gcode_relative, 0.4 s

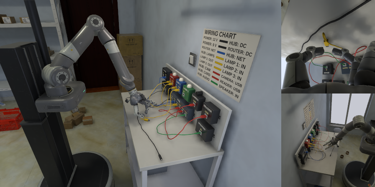R 575 47 43, 44 -25 -87, 55 83 4, 23, tips 0 -24 158, 30 125 157, 0 22 160, -30 125 157. Camera 507 -860 671, 4 89 -45, 100 -4 -1

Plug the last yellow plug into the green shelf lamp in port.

G91 G1 X-1.2 Y-0.2 Z5.4 A0.4 B-0.1 C8.1 S22.9
